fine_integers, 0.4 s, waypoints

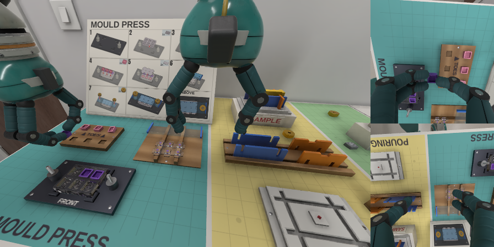R 366 -92 118, 0 0 -100, 34 94 0, 79, tips 0 -49 145, 12 47 147, -12 47 147. L 462 182 61, 1 1 -100, 94 -35 1, 11, tips 0 15 129, 12 -13 131, -12 -13 131. Base. Head -12 34. Camera 195 -18 241, 81 -17 -57, -20 -98 0
36570,-9226,11778,-5413,-30944,-11,7913,0,-4875,14549,1152,4749,14677,-1152,4747,14683,46236,18235,6068,-25764,-17964,-227,1086,0,1456,12946,1152,-1336,13072,-1152,-1343,13066,0,0,0,-2017,6012

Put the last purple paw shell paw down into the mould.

36613,-9183,11861,-5412,-30951,-8,7948,0,-4876,14543,1152,4787,14676,-1151,4784,14682,39712,15281,4468,-25753,-17979,12,0,0,1014,12711,1151,-834,12871,-1151,-1015,12919,-13,4,-2,-2012,6011
